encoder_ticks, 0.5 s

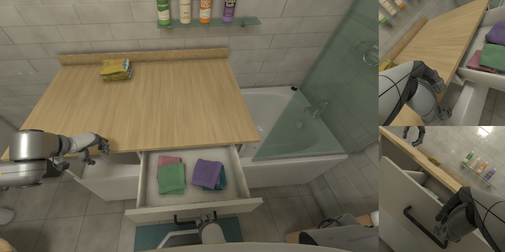R joints 10 34 -113 121 -62 -97 99, 202 -58 829, 37 7 -93, 91 18 38, 7, tips 17 39 134, 25 62 135, 6 62 135, -11 62 131. L joints 46 87 -91 130 20 -28 59, 463 318 923, -4 3 -100, -82 57 5, 39, tips 14 -23 135, 25 -79 135, 7 -79 135, -12 -79 131. Torso joints 815. Base. Head -5 52. Camera 124 -5 1512, 61 -5 -79, -8 -100 0
2160,2433,764,3423,1345,942,3174,7,17,39,134,25,62,135,6,62,135,-11,62,131,2575,3040,1009,3533,2280,1729,2718,39,14,-23,135,25,-79,135,7,-79,135,-12,-79,131,815,0,0,2048,1993,2640

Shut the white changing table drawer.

2066,2362,839,3190,1270,952,3316,0,18,45,134,25,56,136,6,56,135,-11,55,131,2575,3040,1009,3532,2279,1729,2718,39,14,-24,135,25,-78,135,7,-78,135,-12,-79,131,815,0,0,2048,1993,2640
